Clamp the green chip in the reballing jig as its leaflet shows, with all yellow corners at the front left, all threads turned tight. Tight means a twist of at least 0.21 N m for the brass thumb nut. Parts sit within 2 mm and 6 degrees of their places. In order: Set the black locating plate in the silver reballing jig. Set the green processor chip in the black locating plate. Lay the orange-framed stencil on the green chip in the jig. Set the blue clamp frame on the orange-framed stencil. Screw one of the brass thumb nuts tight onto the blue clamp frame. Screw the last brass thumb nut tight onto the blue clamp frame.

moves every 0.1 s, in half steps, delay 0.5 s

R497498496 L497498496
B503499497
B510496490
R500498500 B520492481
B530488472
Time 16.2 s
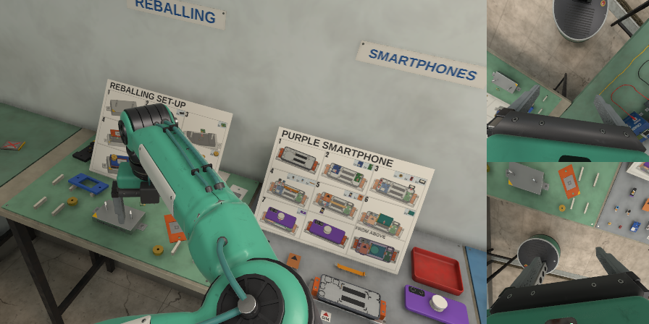C539 R469642370500600500599500513110e512582287 L356629376500600500401500487110e268587348

L503502506 B538484463
B545481456
B551479451
B554477447
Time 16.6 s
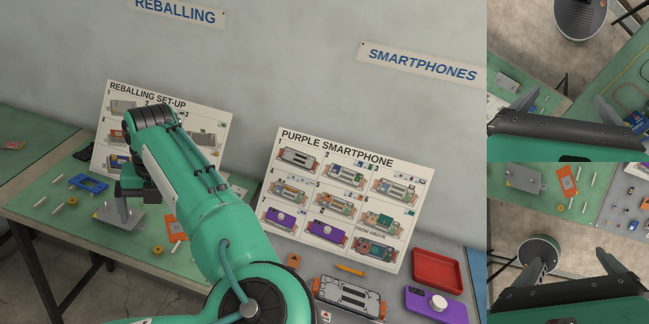C539 R471641369500600500599500512110e513582287 L358628377500600500401500489110e270587351

B556475444
B556475445
B555476447
B552478449
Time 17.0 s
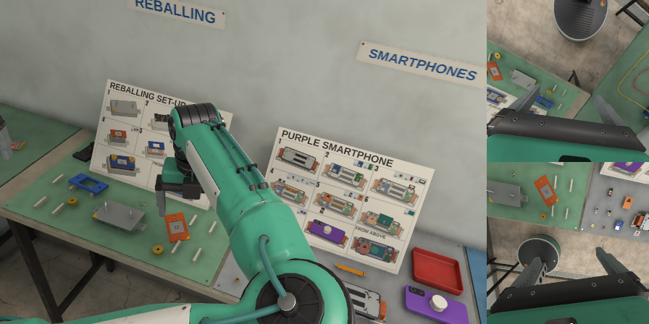C539 R491642375500600499600500499110e521582287 L380629397500600500400500501110e286587377

B546481454
B540483461
B532487469
B523491478
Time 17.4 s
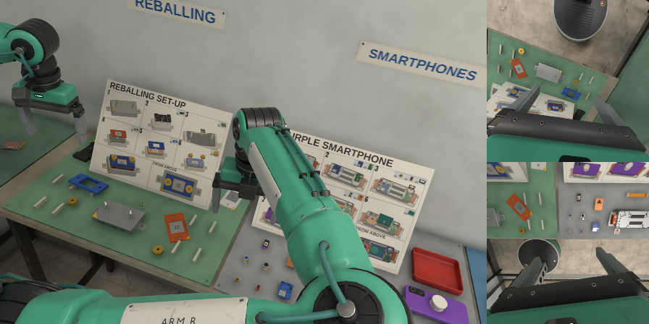C539 R518642377500600499599500483110e533583285 L412629417500600500402500518110e315587413

B513495488
hold
hold
hold
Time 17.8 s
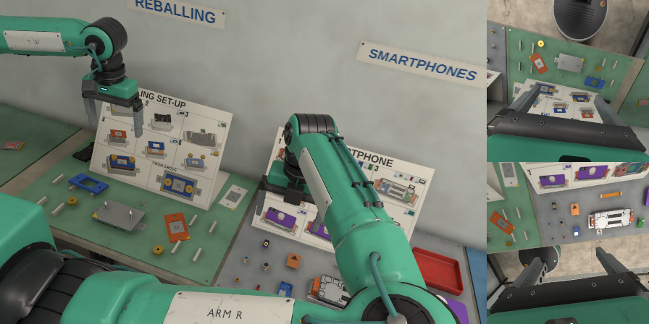C539 R539642376500600499595500470110e542583282 L440629429500600500405500530110e345587439

hold
hold
L489508508500500500470
L472516514
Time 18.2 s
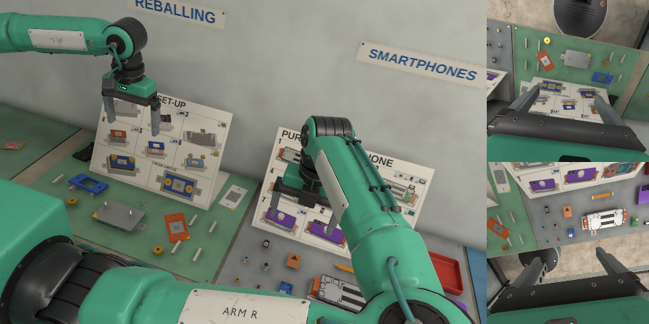C539 R544642375500600499594500467110e545582281 L446629431500600500406500533110e355587446

L452532530500502500500
L436550544
L423562554500502500500
L420566557
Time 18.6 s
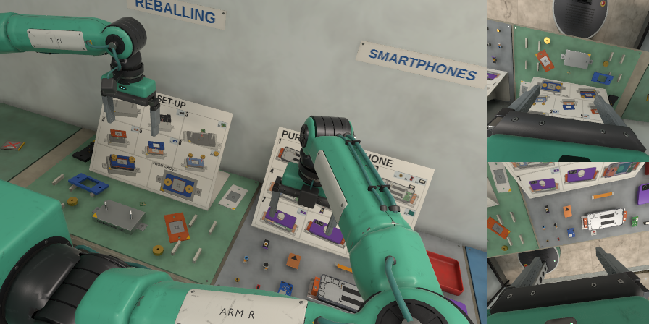C539 R544642375500600499594500467110e546582281 L446629431500600500406500533110e355587446

L418568557500502500500e416544507
L416568557e415542501
L416566557500502500500e419542496
L416566559500504500500e426544493
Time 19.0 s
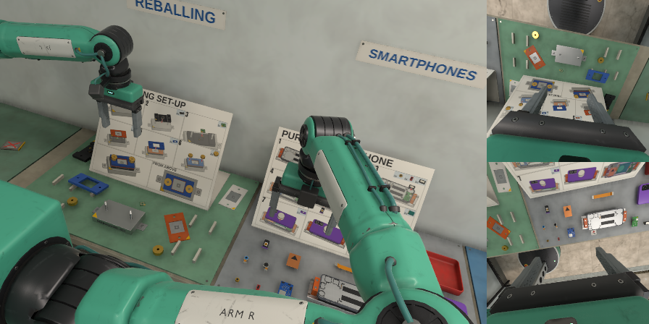C539 R544641375500600500594500467110e545582281 L435638439500600500406500534080e345593449

L416568559e427542489
L416570559
L416568559502502500500
L418566557
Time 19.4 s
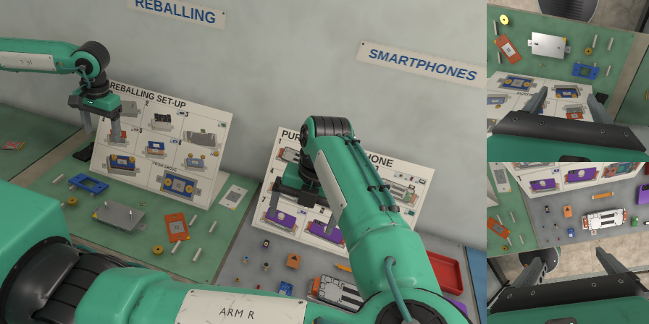C539 R544642375500600500594500467110e546583281 L418653452500600500407500536080e326602450

L418568557500502500500
L418566559500502500500
L422564560500502500500e461524482
L433560563500502500500
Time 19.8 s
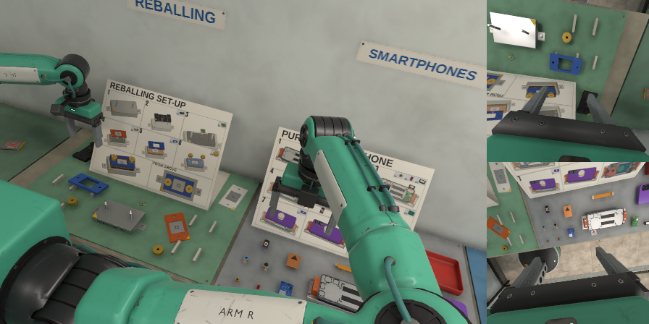C539 R544642375500600500594500467110e546583281 L400668465500600499407501538080e309612448

L468546570502502500500
L503532574502502502500
L538516577502502502500
L556508572502502500500
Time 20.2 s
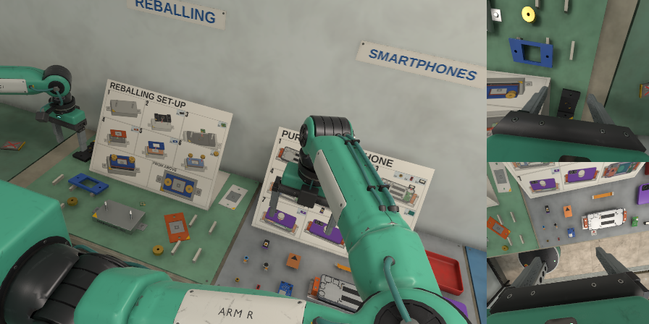C539 R544642375500600500594500467110e546583281 L382683478500600499408501539080e297620443

L551510553502502500500
L531512532
L514508514
R495496497
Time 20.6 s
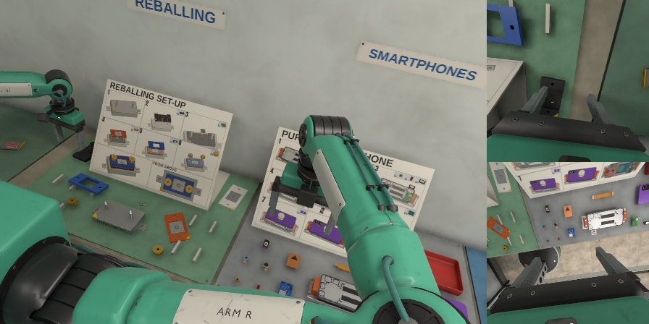C539 R544641375500600499594500467110e546583281 L377693494500600499409500541080e297624443

hold
hold
hold
L500498498
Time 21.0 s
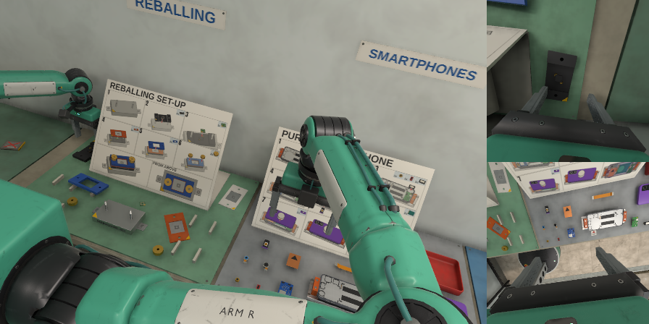C539 R544642375500600499594500467110e546583281 L386696504499600500409500542080e311626449

L500496498
hold
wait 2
L499504482
L499510468500502500500
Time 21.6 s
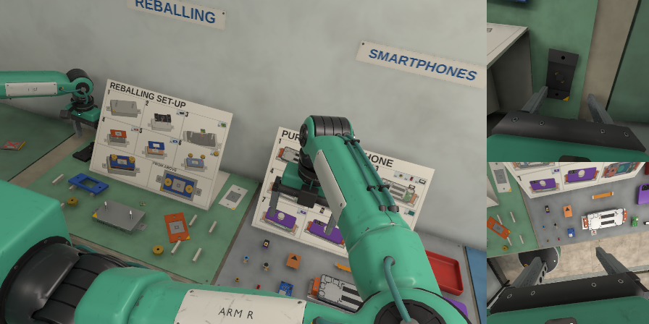C539 R544641375500600499594500467110e545583281 L386696505500600500409500542080e312627449

L497514464
L497518468498502500500
L499520480
L499520492e502504500
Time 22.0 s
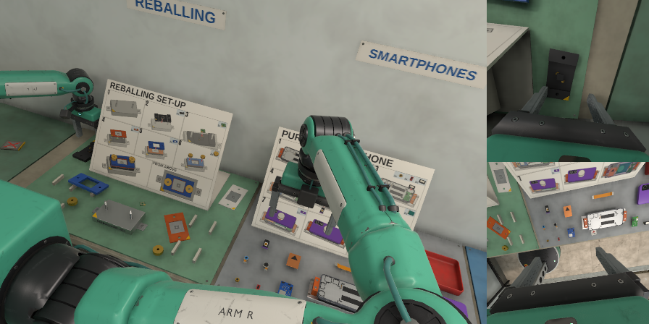C539 R544641375500600499594500467110e545583281 L387696504500600500409500542080e312627449

L497512496
L498502498
hold
L498498498502500500464
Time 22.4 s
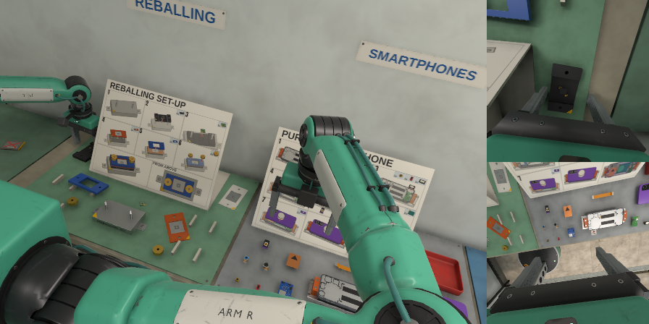C539 R544641375500600499594500467110e545583281 L387700497500600500410500543080e309628448

hold
hold
hold
hold
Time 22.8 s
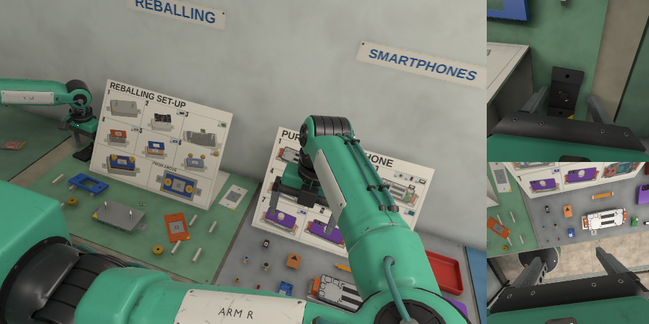C539 R544641375500600499594500467110e545583281 L387702497500600499410500543080e309628448

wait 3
L498500500
hold
hold
L492488501
L484474502
L476456500500498498500
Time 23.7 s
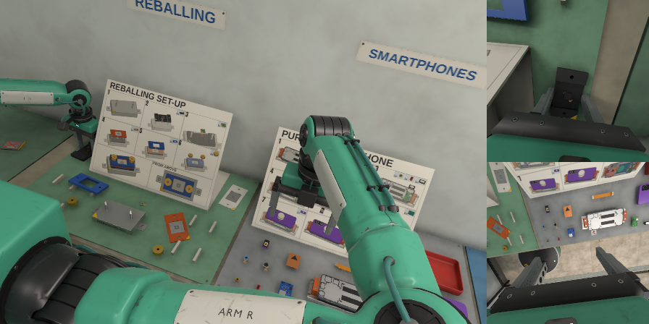C539 R544641375500600499594500467110e545583281 L387702497499600500410499543055e309628448

L468448491500494498500
L465460467500482500500
L467480440498472500500
L465492414498462500500
L462496399500454500500
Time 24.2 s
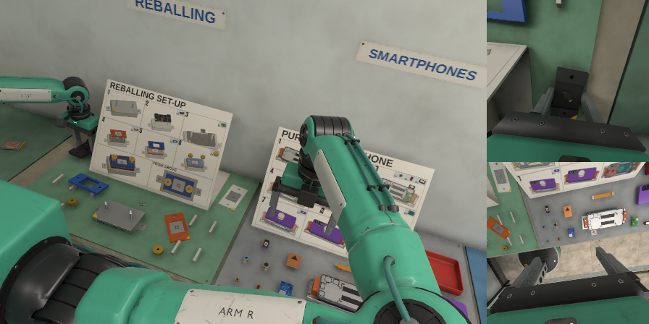C539 R544641375500600499594500467110e545583281 L385699497500600500410500543055e308627448

L470498393500450500500e445494470
L486496395498450500500e464494477
L518494408498450500500e497498496
L550492419498450500500e529502518
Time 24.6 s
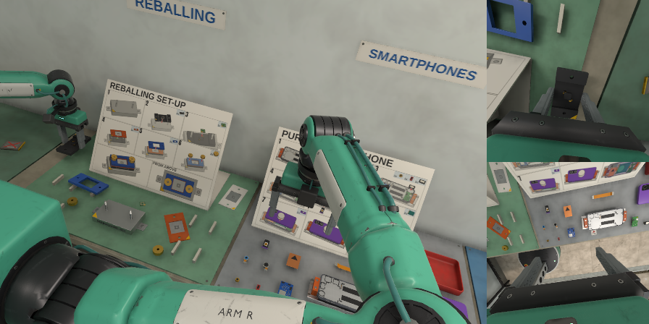C539 R544641375500600499594500467110e545583281 L378692489500600500404500528055e298624444

L578488425498450500500e558498534
L591486432500450500500e575496541
L595486433500450500500e583496542
L593486433500450500500
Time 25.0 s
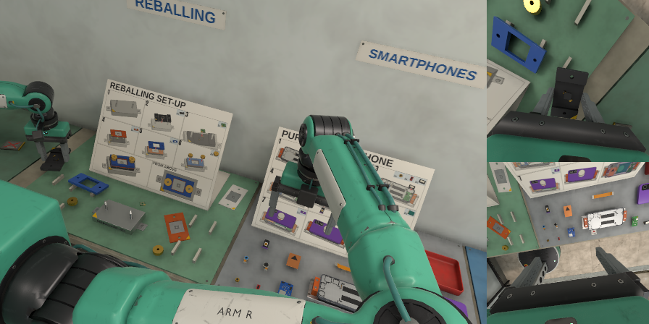C539 R544641375500600499594500467110e546582281 L373691469500600500400500496055e286623437

L595484431500450500500
L595486433500450500500
L595486433502450498500
L591486436502450498500
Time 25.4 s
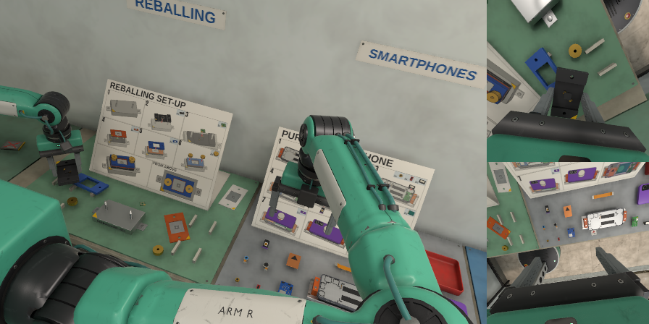C539 R544642375500600499594500467110e546582282 L391689451500600500411499455055e296622443

L584488439500454498500e605494510
L573492446500460498500
L553500462500470498500
L531510475500482500500
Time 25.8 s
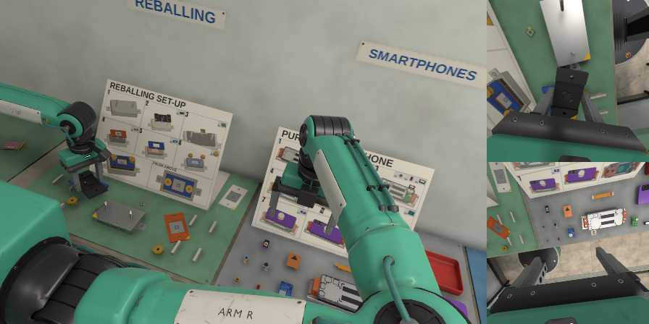C539 R544641375500600499594500467110e545583281 L412686437499600500434499425055e318622451

L512508488500492500500
hold
hold
hold
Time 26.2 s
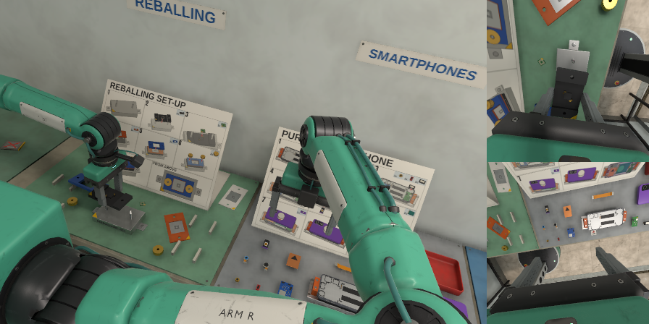C539 R544642375500600499594500467110e545583281 L430684424500600500461500408055e340621454

hold
L498502498
L500504500
L500506500
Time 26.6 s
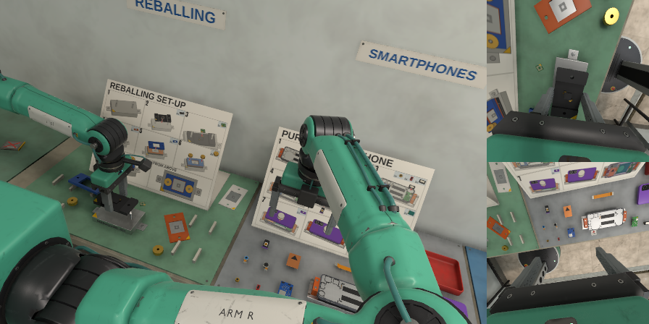C539 R544641375500600499594500467110e545583281 L433686422500600500466499406055e345622454

L500506498
L500508498
L498510498
L498510498
L498510498
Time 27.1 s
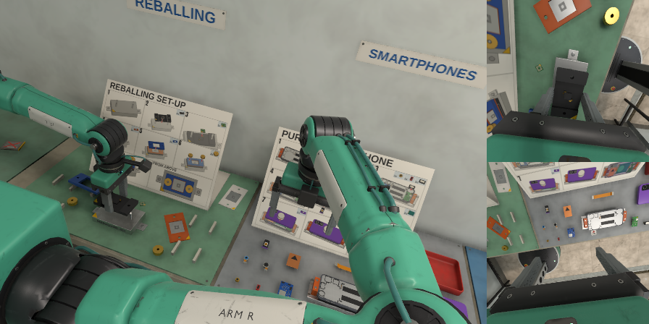C539 R544641375500600499594500467110e545583281 L433686422500600500466500406055e345623454

L498510500
L498508500
L498506498
L498504498
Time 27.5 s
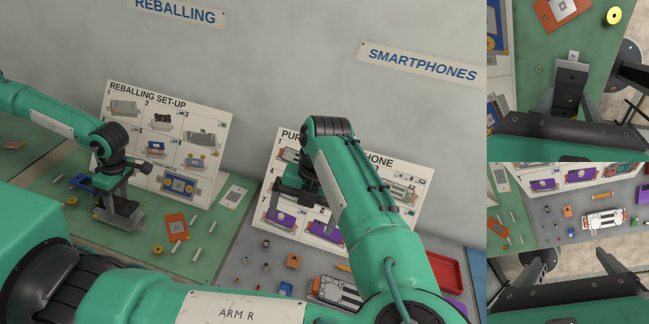C539 R544641375500600499594500467110e545583281 L433688422500600500466500406055e346624454

L496504499
L496504499
L498504500
L498504500
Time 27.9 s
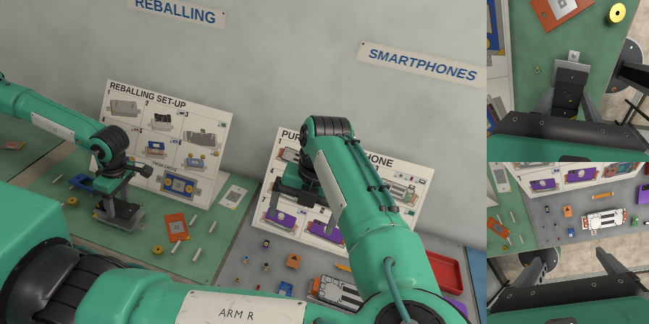C539 R544641375500600499594500467110e545583281 L433691422500600500466499406055e346625454

L498506498
L498508498
L498510500
L498510500
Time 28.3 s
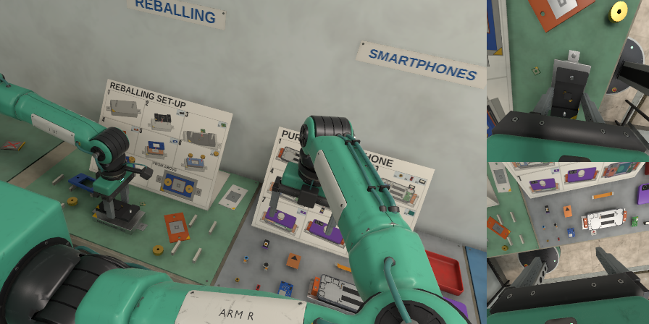C539 R544641375500600499594500467110e545583281 L433692422500600500466500406055e346626454

L498508498
L498506498
L498504498
L498504500
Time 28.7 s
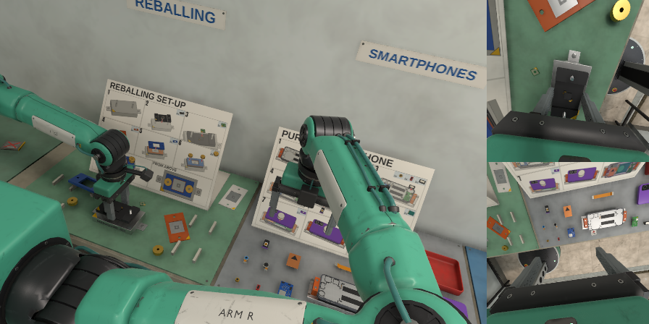C539 R544641375500600499594500467110e545583281 L433694422500600500466499406055e346627454

L496506501
L498498498
hold
hold
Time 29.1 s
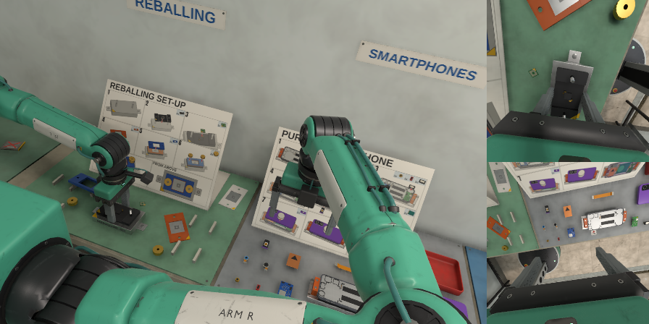C539 R544641375500600499594500467110e545583281 L433696422500600500466500406055e346628454

hold
hold
hold
L498498500502500500513
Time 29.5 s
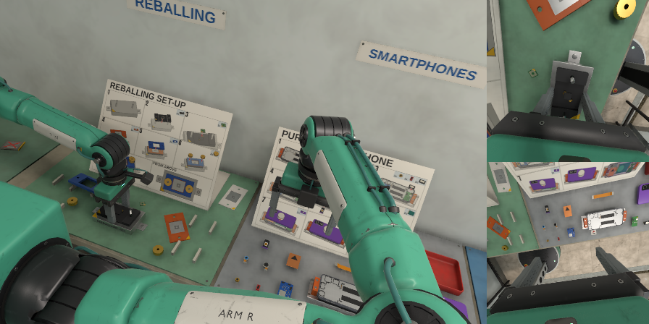C539 R544641375500600500594500467110e545583281 L433697422500600499466499406055e346629454

hold
hold
hold
hold
hold
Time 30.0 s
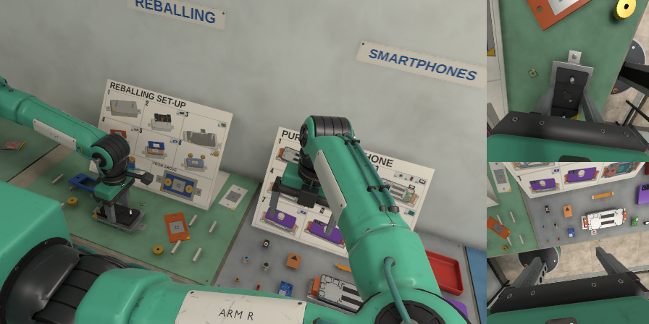C539 R544641375500600499594500467110e545583281 L433697422500600500466499406055e346629454

L498486498
L498470498
L500454502500496498500
L503446510500488498500
L516462526500470500500
L531490542500450500464
